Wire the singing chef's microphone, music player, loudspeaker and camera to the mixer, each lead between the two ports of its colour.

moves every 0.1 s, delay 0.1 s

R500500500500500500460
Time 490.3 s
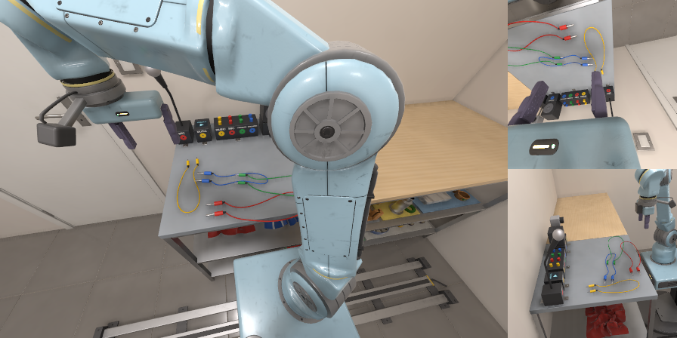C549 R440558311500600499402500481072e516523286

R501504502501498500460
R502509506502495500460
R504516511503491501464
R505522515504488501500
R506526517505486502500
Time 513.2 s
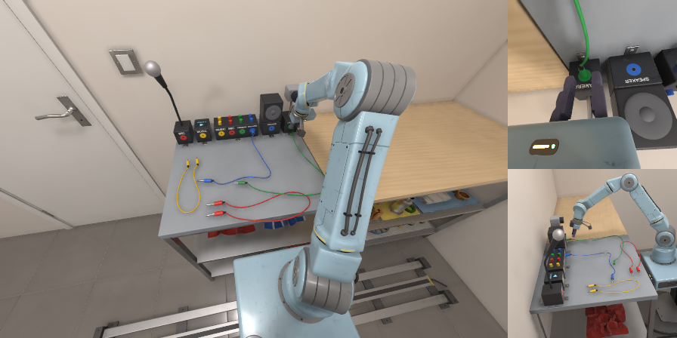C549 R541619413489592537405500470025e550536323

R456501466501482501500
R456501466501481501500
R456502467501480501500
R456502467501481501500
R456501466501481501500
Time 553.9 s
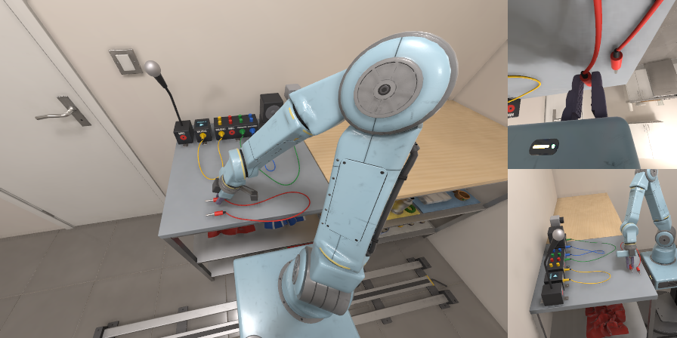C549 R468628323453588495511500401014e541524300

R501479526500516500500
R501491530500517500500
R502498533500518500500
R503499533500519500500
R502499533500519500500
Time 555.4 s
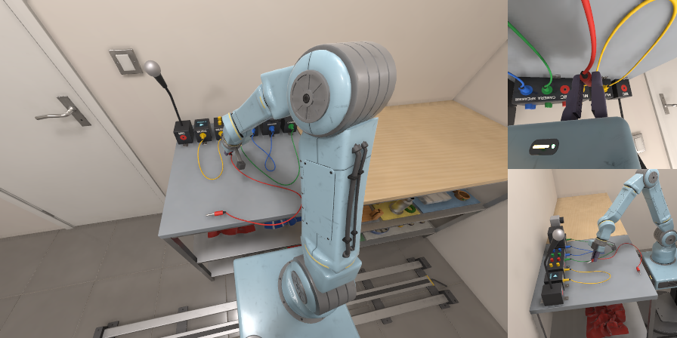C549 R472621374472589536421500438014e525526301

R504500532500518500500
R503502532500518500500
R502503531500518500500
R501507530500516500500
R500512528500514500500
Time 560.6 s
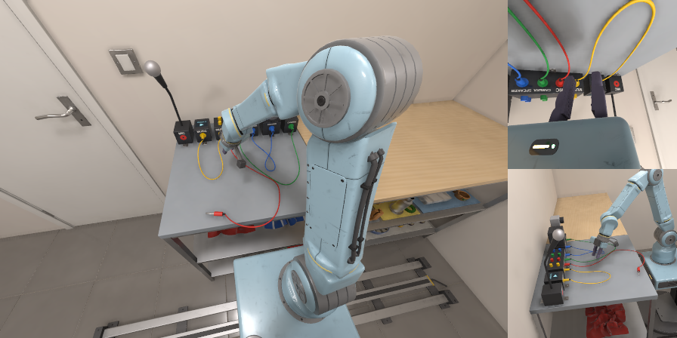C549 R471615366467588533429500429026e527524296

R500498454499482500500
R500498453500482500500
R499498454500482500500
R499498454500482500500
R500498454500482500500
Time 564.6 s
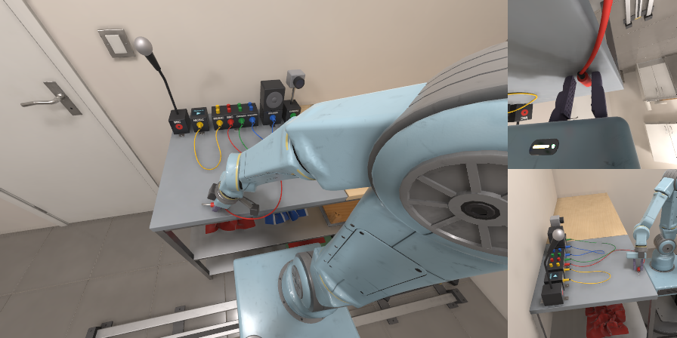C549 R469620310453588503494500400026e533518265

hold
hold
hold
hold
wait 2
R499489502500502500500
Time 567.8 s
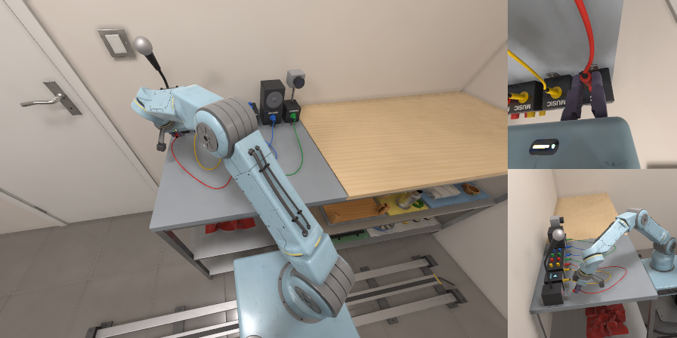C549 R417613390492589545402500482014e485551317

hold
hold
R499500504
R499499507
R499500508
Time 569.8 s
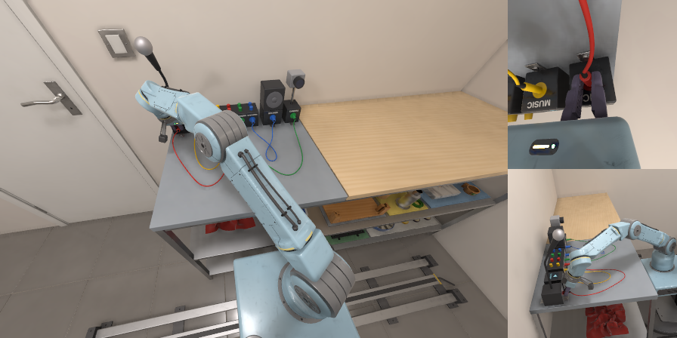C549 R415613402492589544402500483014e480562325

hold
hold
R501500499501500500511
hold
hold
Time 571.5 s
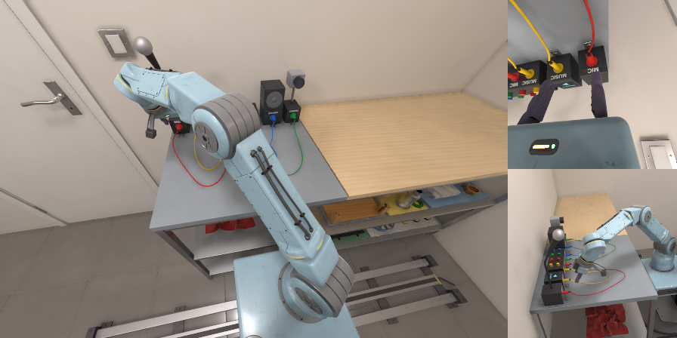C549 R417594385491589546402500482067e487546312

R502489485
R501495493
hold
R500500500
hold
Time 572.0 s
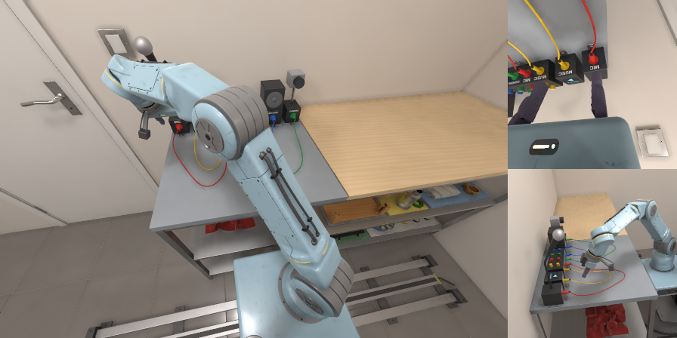C549 R419589378492589545402500482072e489541307

hold
hold
hold
hold
hold
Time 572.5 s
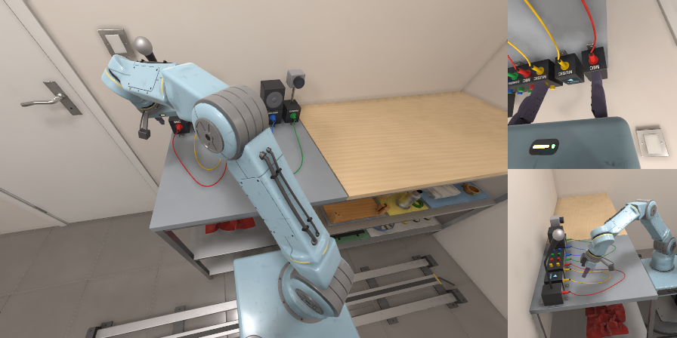C549 R419589378492589545402500482072e489541307

hold
hold
hold
hold
hold
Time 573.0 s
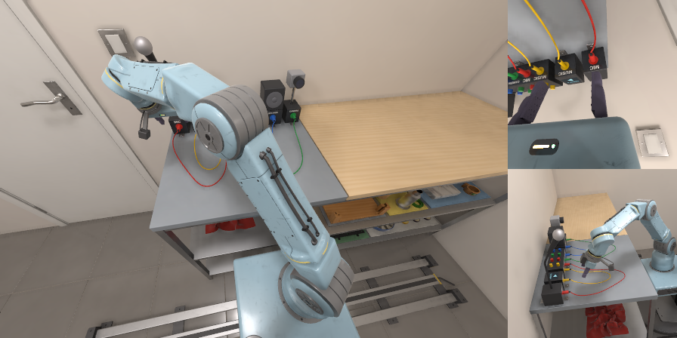C549 R419589378492589545402500482072e489541307

done
